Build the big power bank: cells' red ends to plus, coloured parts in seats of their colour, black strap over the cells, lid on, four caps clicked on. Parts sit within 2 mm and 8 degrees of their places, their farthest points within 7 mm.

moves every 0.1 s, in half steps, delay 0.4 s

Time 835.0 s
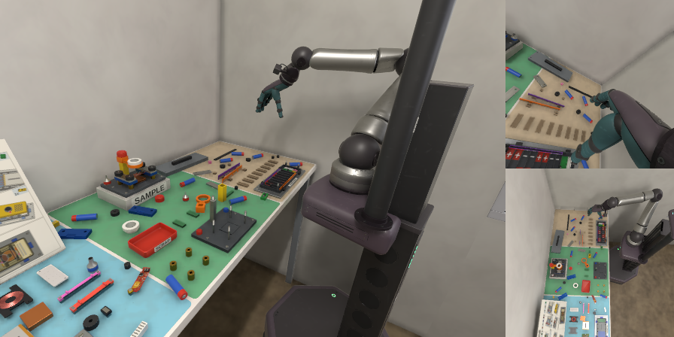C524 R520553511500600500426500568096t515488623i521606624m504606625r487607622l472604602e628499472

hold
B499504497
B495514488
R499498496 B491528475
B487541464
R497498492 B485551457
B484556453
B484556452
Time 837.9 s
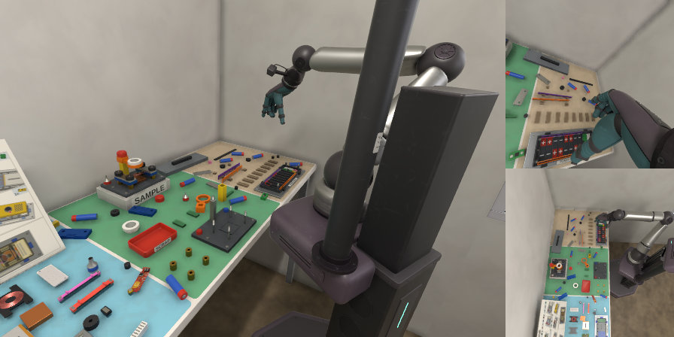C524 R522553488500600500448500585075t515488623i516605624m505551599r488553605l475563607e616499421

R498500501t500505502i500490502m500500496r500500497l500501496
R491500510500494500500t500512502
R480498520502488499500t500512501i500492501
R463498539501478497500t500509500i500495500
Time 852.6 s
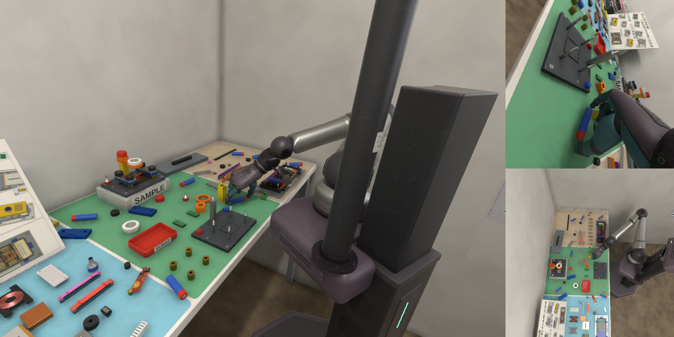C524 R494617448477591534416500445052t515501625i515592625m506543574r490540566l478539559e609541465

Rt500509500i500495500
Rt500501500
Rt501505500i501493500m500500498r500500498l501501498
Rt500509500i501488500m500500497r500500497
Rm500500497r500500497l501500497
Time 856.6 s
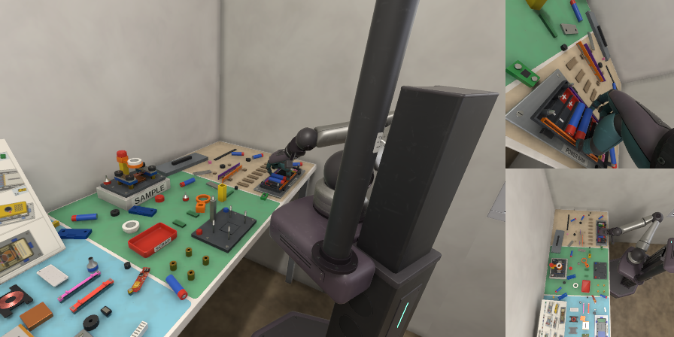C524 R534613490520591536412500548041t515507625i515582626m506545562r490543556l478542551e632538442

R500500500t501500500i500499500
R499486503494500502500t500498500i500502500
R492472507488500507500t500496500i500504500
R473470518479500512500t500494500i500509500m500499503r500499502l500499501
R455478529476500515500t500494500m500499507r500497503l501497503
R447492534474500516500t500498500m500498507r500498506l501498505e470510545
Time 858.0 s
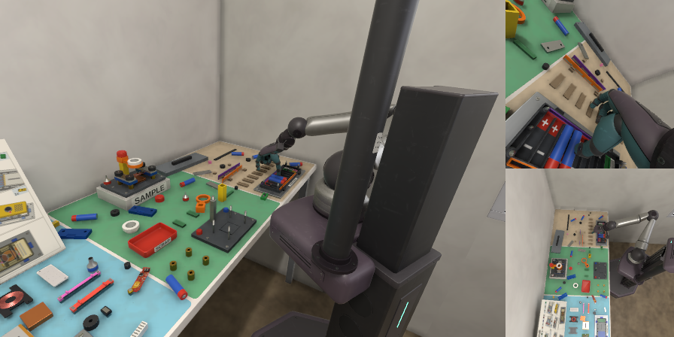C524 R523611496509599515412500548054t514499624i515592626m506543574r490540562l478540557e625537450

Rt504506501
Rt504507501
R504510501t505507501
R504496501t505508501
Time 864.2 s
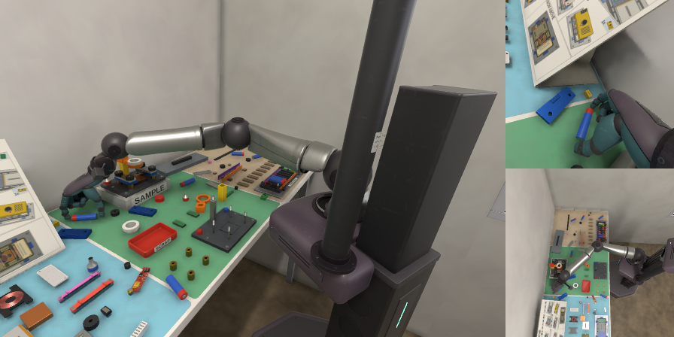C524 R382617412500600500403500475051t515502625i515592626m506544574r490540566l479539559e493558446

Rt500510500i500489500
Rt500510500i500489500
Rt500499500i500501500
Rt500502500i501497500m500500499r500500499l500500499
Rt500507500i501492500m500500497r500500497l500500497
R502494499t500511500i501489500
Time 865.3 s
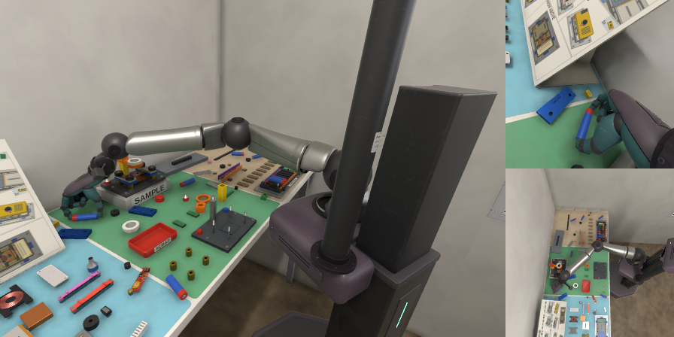C524 R382617412500600500403500476041t515508625i515584626m506544571r490540563l479540557e493558446

R580420533500514500500m500500497r500501497l500500498
R601442544500516500500e585440569
R613464548500516500500m500500497l500501498e595446570
R620482550499516498500m500501498r499501499e600456566
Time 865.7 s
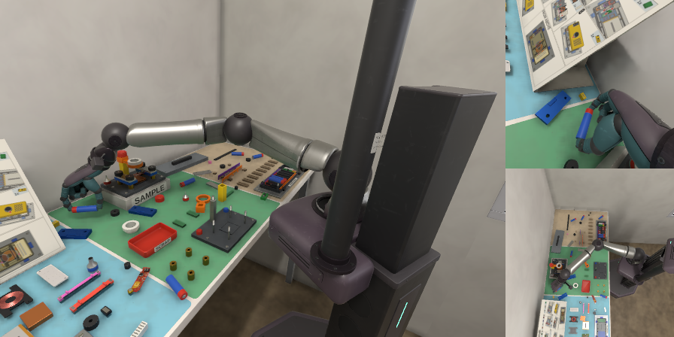C524 R384606413500600500402500479040t515509625i515584625m506544567r490540560l479540554e497551450

R623492551499516498500e605460560
R623498551499516498500e608464552
R623498551499516498500r500501499l500501499e612464544
R623500551499516498500e614470537
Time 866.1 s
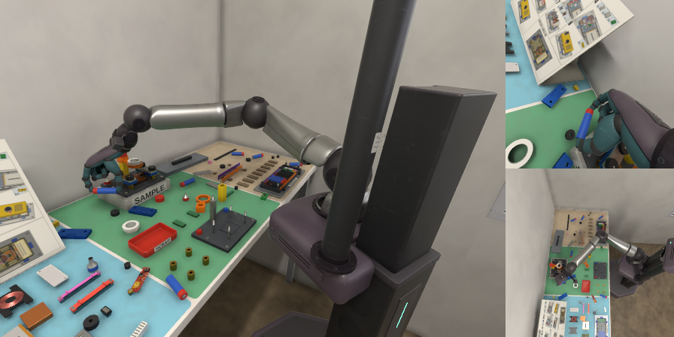C524 R402596420499600500401499489040t515509624i514584625m506544564r490541557l479541552e513540463

R623498551500516500500e618474532
R623498551500516500500e620476525
R623498551500516500500e623478517
R623498551499516498500e625482510
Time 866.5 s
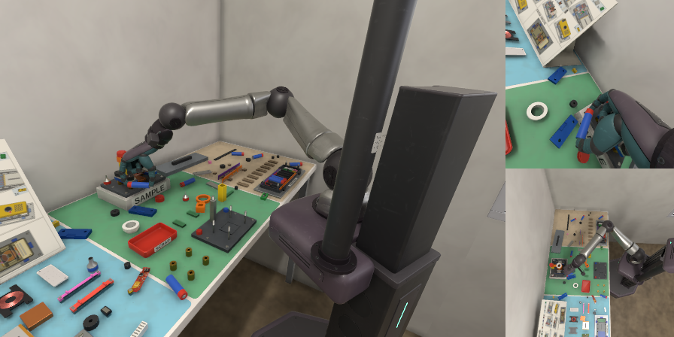C524 R423596430500600500400500499041t515509624i514584625m506545563r490542556l478542551e533533471

R621500552499516498500e628486502
R621498552499516498500e630488493
R621498552500516500500e635492485
R623498551500516500500e636496476
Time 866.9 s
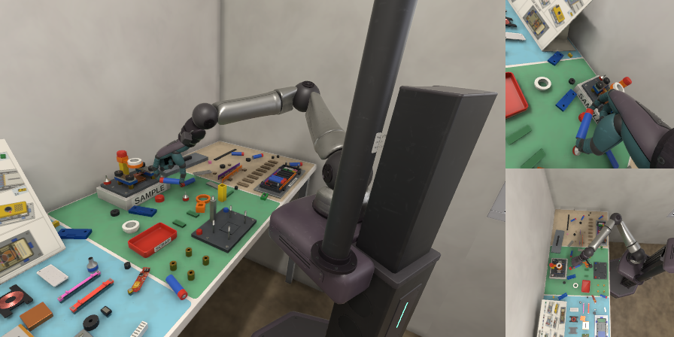C524 R444596439499600500400499509041t515509624i514584625m506545563r490542556l478542550e556529475

R622500549499514498500e635502468
R620500550501514497500e634508460
R620500550499516498500e635514449
R621498552500516500500e631518438
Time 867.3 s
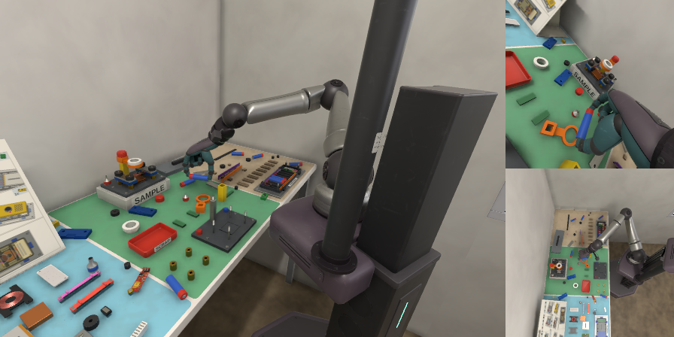C524 R466596448499600500402499519041t515509624i514584625m506545563r490542556l478542550e580528473

R621498552500516500500e630524429
R620500550500516500500e621530422
R620504550499516498500e615538418
R618512551501516497500e605538413
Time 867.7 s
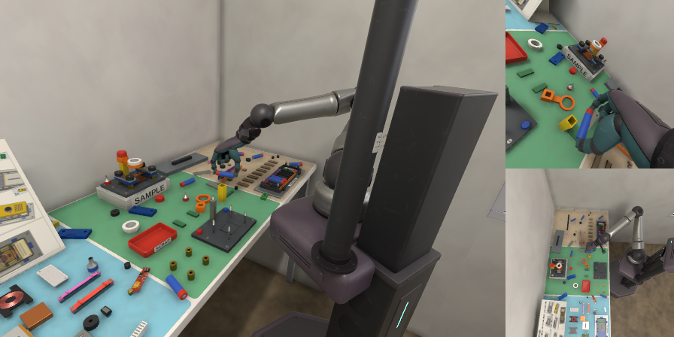C524 R487596458500600500404500528041t515509624i514584625m506545563r490542556l478542550e604530464

R613522548501516497500e593544415
R598540541500514500500t499511500m500500499r500501500e571542425
R577554531500512500500e552538443
R547556519500510500500e529528468
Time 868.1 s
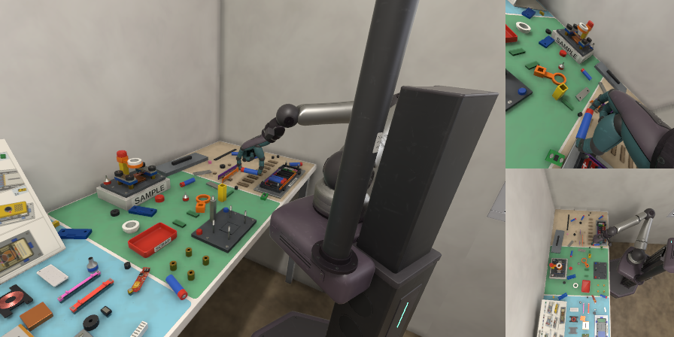C524 R508596467500600500407500538041t515509624i514584625m506545563r490542556l478542550e625536450

R524546508e514518486
R507528502500504500500e504510499
hold
hold
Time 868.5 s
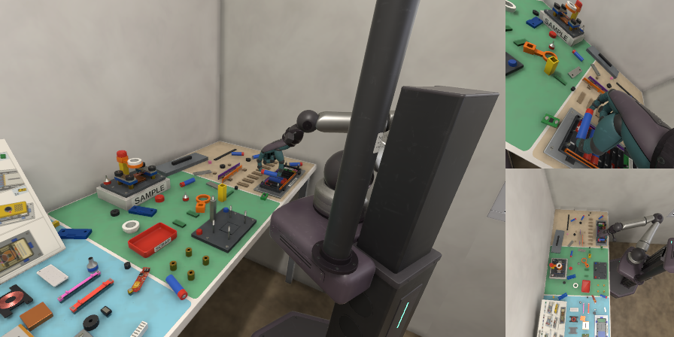C524 R525603474500600500411500545041t514509625i514584625m506545562r490543556l478542550e636543439

hold
hold
hold
hold
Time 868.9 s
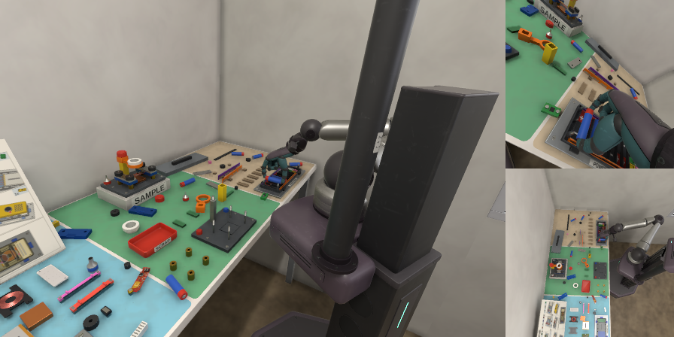C524 R527608475500600500412500548041t514509625i514584625m506545562r490543556l478542550e636544438

R497500499t502511499
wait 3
R500510500502500499500
R500518500503500501500
R499524498
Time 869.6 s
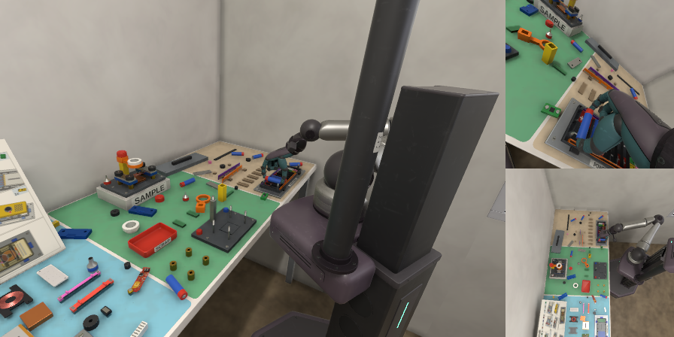C524 R527609475500600500412500547041t515509624i514584625m506545562r490543556l478542550e636544439

R499520498
R499512498t499511500
hold
hold
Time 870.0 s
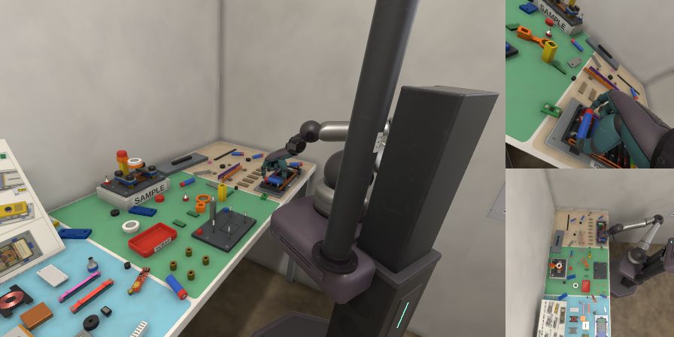C524 R527611475499600501412499547041t515509624i514584625m506545562r490543556l478542550e636545439

hold
R499500498t500508500i501492500
Rt500503500i500497500
R496486501t500499500i500501500
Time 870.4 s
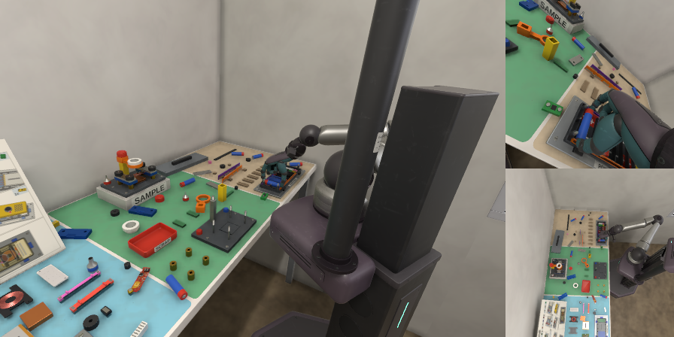C524 R527613475499600501412499548041t514509625i514584625m506545562r490543556l478542550e636546439

R489472506499500498500t500497500i500503500
R470472517t500495500i500505500e474484533
R450482527t500494500i500507500m500499505r500498503l500498504e457490556
R441496530t501496500m500499506r500499503l500499503e451496565
R446502528m500500506r500498507l501498505e453498558
R464510519500500500500m500500506r500500504e468504539
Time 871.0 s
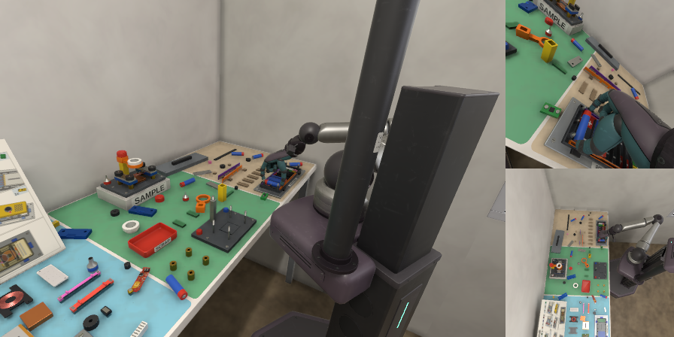C524 R525609476500600501412500548046t514505625i514587625m506545562r490543556l478542550e634544441

R484516508m500500506r500500504l500500502e484508521
R496522501i501500500r500500502l500500502e495514510
R501522497r500500502
R501520497t500502500
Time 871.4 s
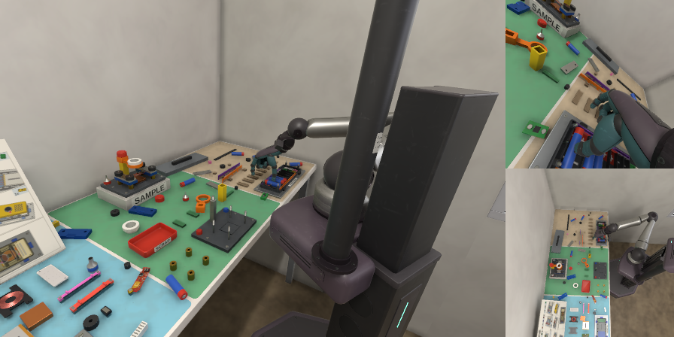C524 R515610482500600500412500547052t515501625i514592625m506544570r490541562l479539556e626543452

Rt500504500r500499501l500500502
R504514499r500499501
Rt501505500r500499501
Rt501506501l501500501
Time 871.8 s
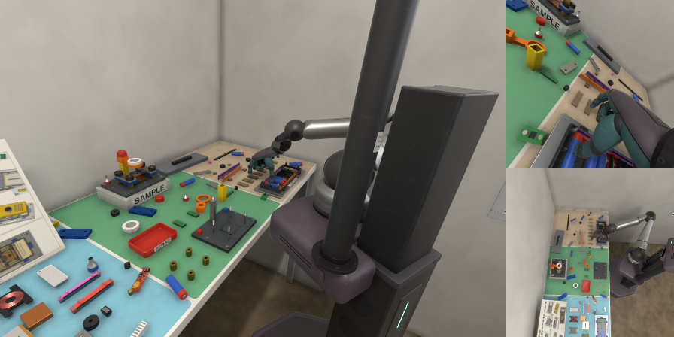C524 R515611482501600500412501547055t515498624i515592625m506544574r490541565l478539558e625544453

R504510499
R502498499t501506501
R499480498
R483456494502502506500t501506501
R462436484501504504500t501501500e476466511
R431436470501506502500t500497500e447456534
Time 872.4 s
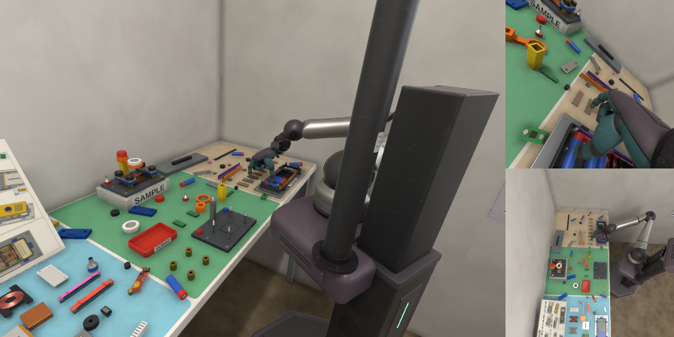C524 R515612482502600499412502547054t514499624i515592625m506544574r490540566l479539560e625544454

R406446458502506499500e419450553
R390462449502506499500e393448562
R383474442500506500500e380452561
R385486435500506500500e372460557
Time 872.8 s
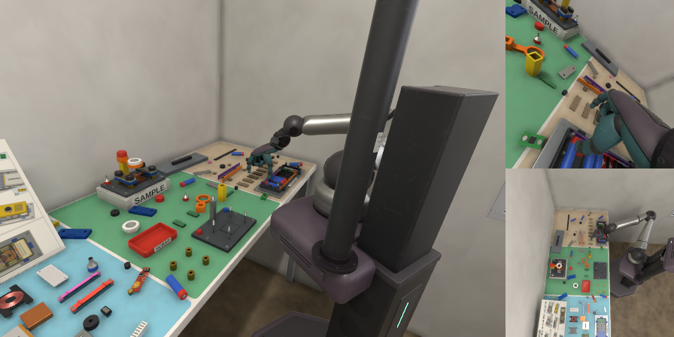C524 R511604480500600500413500549049t516505625i515592625m506544574r490540566l479539560e621538455

R387494430501506502500e365466549
R392498424501506502500e361470540
R396498419501508502500e358474530
R402498412500508500500e356480520
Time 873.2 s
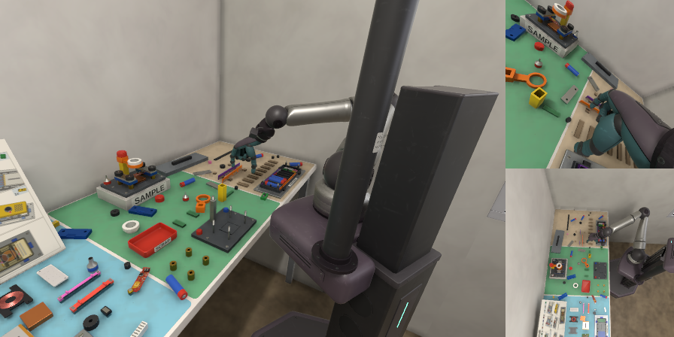C524 R492598472501600500415501552051t515502625i515592625m506544574r490540566l479539560e601530466

R408498404500506500500e357482510
R416498398500506500500e359484498
R424498391501506502500e361484487
R435498385501506502500e366486476
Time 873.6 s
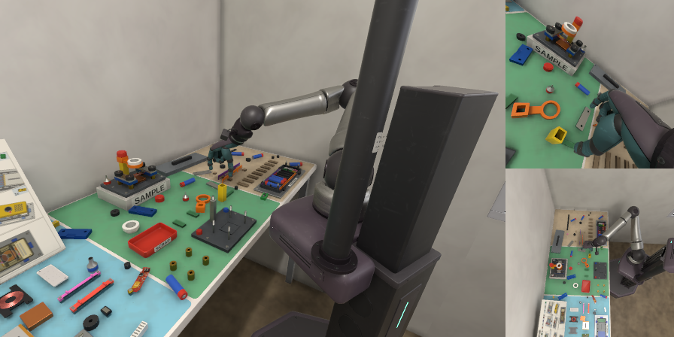C524 R472597458500600500417500556051t515502625i515592625m506544574r490540566l479539560e576525472

R444498380501506502500e369488469
R457498375500506500500e377488460
R469498373500508500500e382488451
R483500370500508500500e388488445
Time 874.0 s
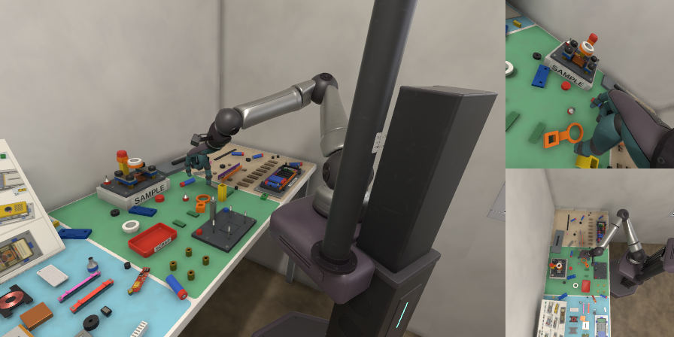C524 R457597440500600500419500559051t515502625i515592625m506544574r490540566l479539560e551522471

R495500368500506500500e395490438
R505498368500506500500e401490434
R514498369500506500500e408492427
R523498370500506500500e414494421
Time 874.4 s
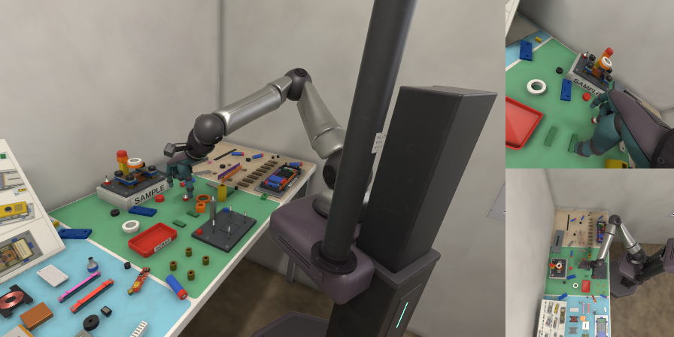C524 R449597418500600500422500562051t515502625i515592625m506544574r490540566l479539560e529520463

R531500369500506500500e418496415
R538502371500506500500e421498412
R543506374500506500500e423502407
R547516379500508500500e426510401
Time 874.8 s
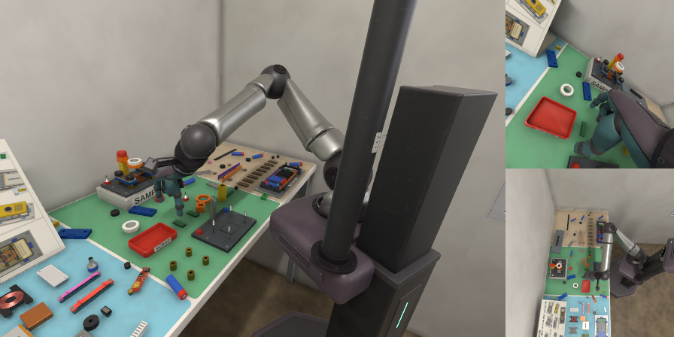C524 R450597395500600500424500565051t515502625i515592625m506544574r490540566l479539560e513518450

R551526383e431518397
R549540399500506500500e437526404
R543548419500506500500e446530415
R530552447e459532440
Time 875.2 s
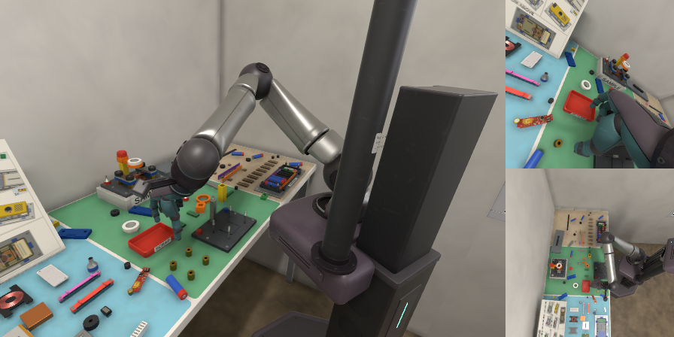C524 R456598372500600500427500568051t515502625i515592625m506544574r490540566l479539560e499518433

R518544472
R509528488
R503512497498500501500
hold
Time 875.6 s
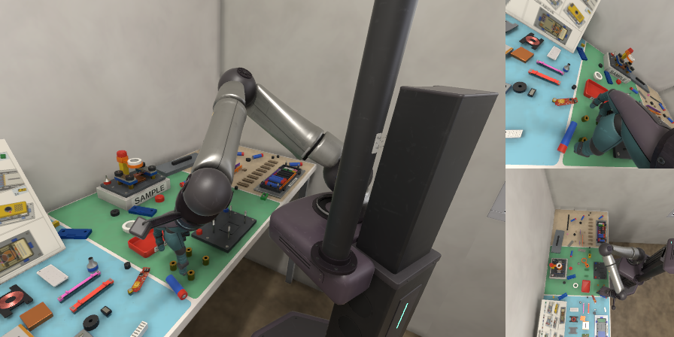C524 R464606355500600501430500571051t515502625i515592625m506544574r490540566l479539560e489523418

hold
hold
hold
hold
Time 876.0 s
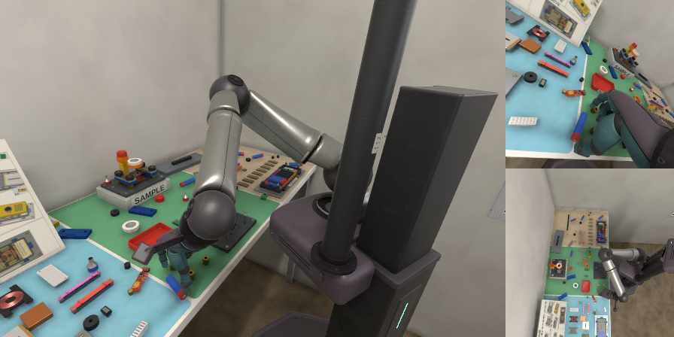C524 R465610353500600500430500572051t515502625i515592625m506544574r490540566l479539560e487525416

R504498501
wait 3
R503514501
R503528503
R503536501
R503530501
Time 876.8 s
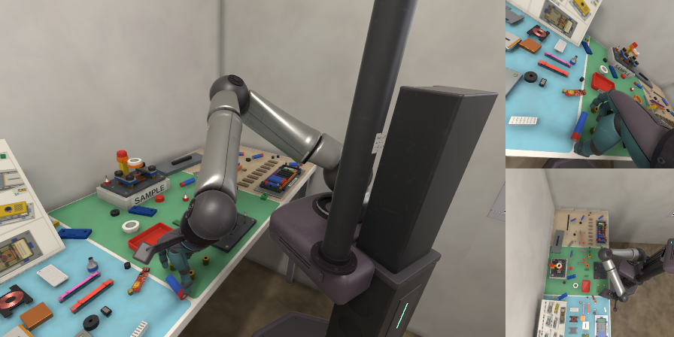C524 R465610353500600500430500572051t515502625i515592625m506544574r490540566l479539560e488525416

R502518499
R503508501500502500500
hold
hold
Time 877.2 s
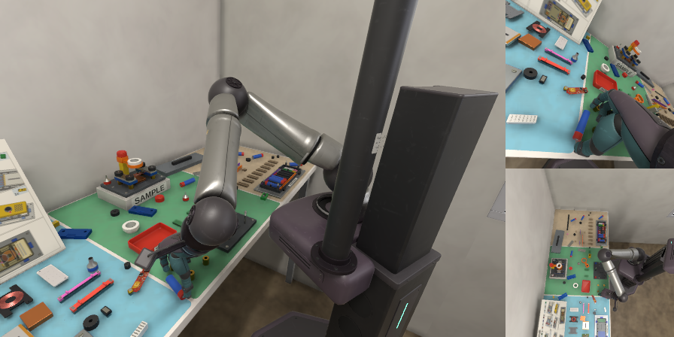C524 R465615353500600500430500572051t515502625i515592625m506544574r490540566l479539560e486527415

hold
Rt500510500i500488500
hold
Rt500510500i500490500
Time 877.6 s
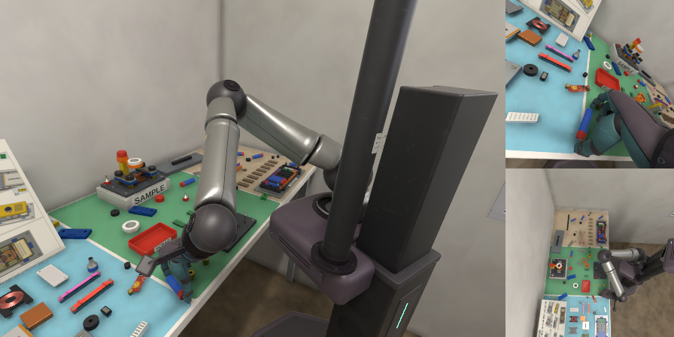C524 R465617353500600500431500572051t515502625i515592625m506544574r490540566l479539560e486528415

Rt500499500i500499500
Rt500504500i500494500m500500499r500500499l500500499
Rt500509500i501490500m500500497r500500497l500500497
R502490499t500511499i501489499e499502504
R502474499t501512499i501489499m500500497r500500497l501500497e505492507
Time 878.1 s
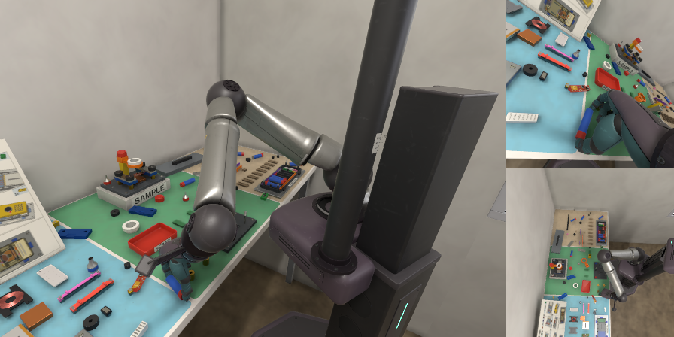C524 R465617353500600500431500572042t515507625i515584625m506544574r490540566l479539560e486528415

R499450509500498500500m500500497r500500497e518476519
R494424525500496500500m500500497r500500497l501501498e535456538
R489414551m500500497r500500497l500500498e551450564
R483418581500494500500e566452587
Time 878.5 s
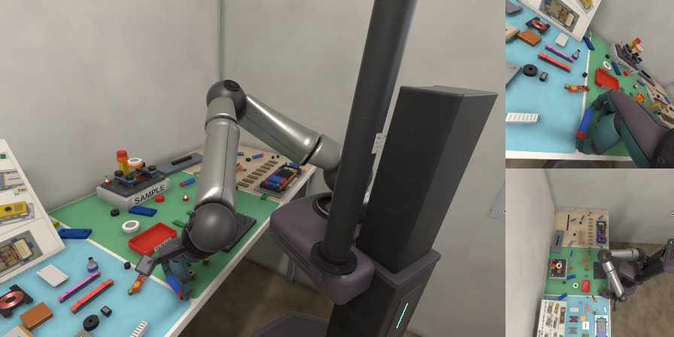C524 R465615353500600500431500572041t515508624i515583625m506544571r490540563l479539557e486528415

R479436606500494500500t500512500m500500497r500501497l500500498e576462604
R476454621500494500500e583474610
R479472629501494502500m500500497l500501498e588486608
R483486634501494502500e595494604
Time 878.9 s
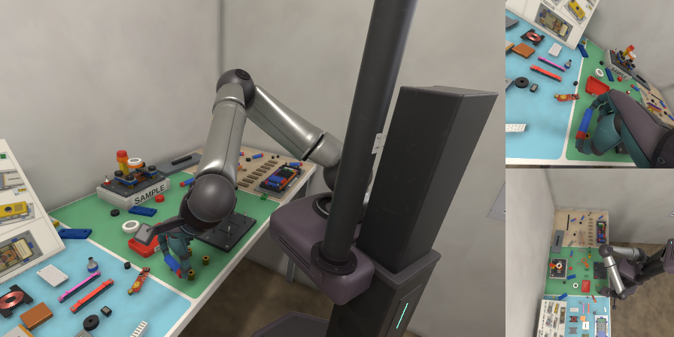C524 R463602361500600500429500570041t516508624i515583625m506544567r490540559l479540554e494520426

R489494634501494502500m500501498r499501499l500501499e599502598
R494498636500494500500e606506591
R500498634500494500500e609510584
R507498636r500502499l500501499e615514575
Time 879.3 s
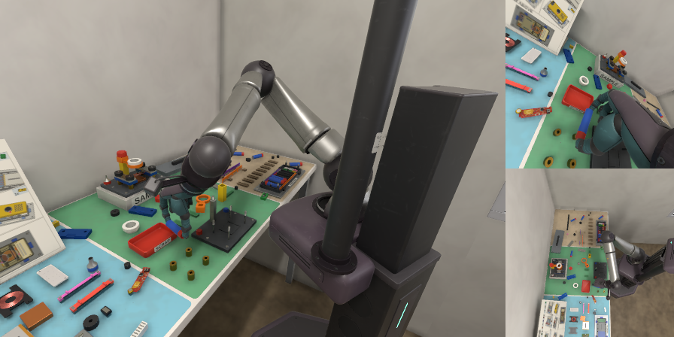C524 R459596383500600500426500568041t515508625i515583625m506544564r491541557l479541552e510516445

R514498633501494502500e620516567
R521498633501494502500e624520559
R529498632500494500500e628520549
R535498632500494500500e631524540
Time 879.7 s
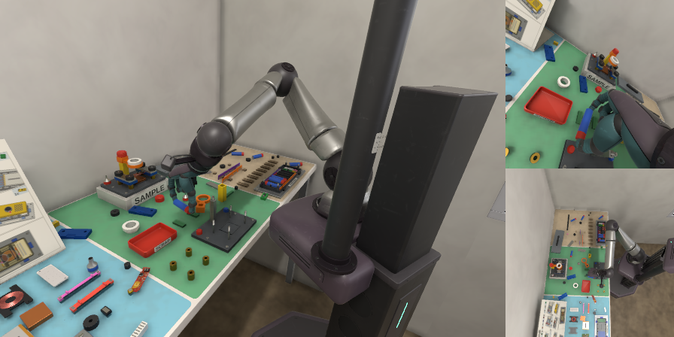C524 R458596407500600500424501565041t515508625i515583625m506545563r490542556l478541551e529518461

R545498629e634526528
R552498626503496501500e635528519
R561500620503494501500
R568498618501494502500
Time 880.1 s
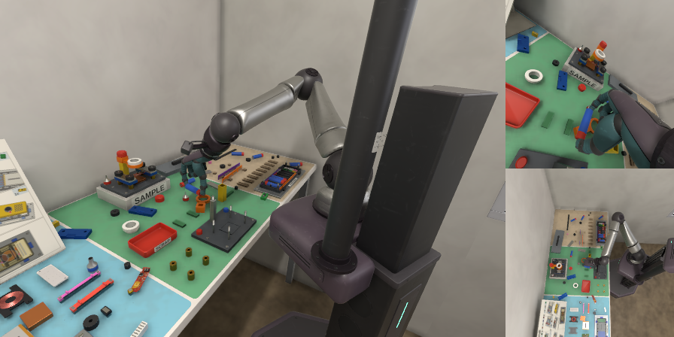C524 R462596431500600500422501562041t515508625i515583625m506545563r490543556l478542551e552521471

R575498613500494500500e636532489
R582498609500494500500e631536480
R590500601500494500500e628536471
R595498597500494500500e622536462
